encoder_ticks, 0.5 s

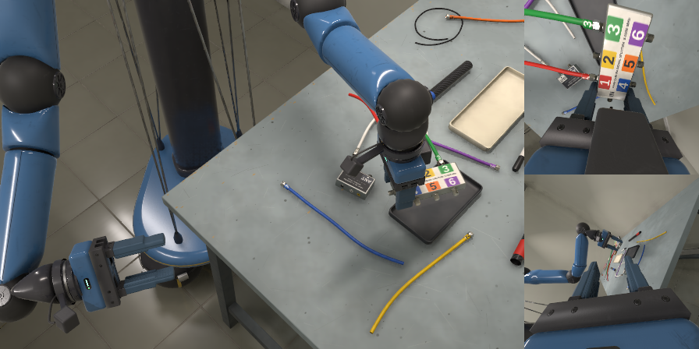R joints 25 32 38 86 -107 120, 574 -209 215, 14 99 4, 63 -6 -77, 46. L joints -4 21 85 -9 -103 80, 576 215 151, 7 15 -99, 98 -20 4, 49. Torso joints 775. Base. Camera 945 -191 932, -52 21 -83, 39 92 -1
2331,2412,2481,3028,836,3417,46,2002,2292,3020,1944,872,2958,49,775,0,0,2048

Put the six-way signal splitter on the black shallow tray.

2331,2412,2481,3028,836,3417,46,2112,2345,2930,2023,854,3121,40,775,0,0,2048
